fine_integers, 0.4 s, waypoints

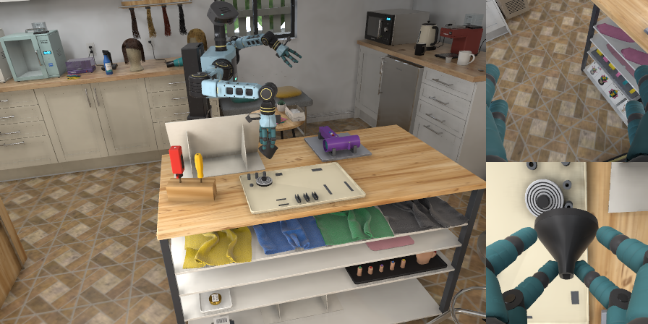R 307 -607 165, -4 -5 -100, -19 98 -4, 50, tips 18 -33 131, 19 33 131, -19 13 133, -19 -14 133. L 462 276 316, 75 -25 -61, -32 -95 0, 112, tips 19 66 131, 19 -66 131, -19 -66 131, -19 66 131. Base. Camera 358 -1972 793, -10 88 -46, 99 8 -6
30662,-60747,16528,2896,-30826,712,4990,1818,-3307,13128,1857,3303,13119,-1857,1307,13288,-1857,-1437,13289,46213,27558,31605,26608,-4319,13172,11170,1857,6603,13108,1857,-6610,13104,-1857,-6611,13103,-1857,6607,13104,0,0,0

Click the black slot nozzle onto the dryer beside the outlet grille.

30601,-60737,16555,2901,-30815,709,5024,1818,-3325,13130,1857,3332,13123,-1857,-14,12805,-1857,-173,12836,46129,27557,31626,26605,-4312,13157,11170,1857,6611,13104,1857,-6612,13102,-1857,-6611,13102,-1857,6615,13100,5161,1897,0
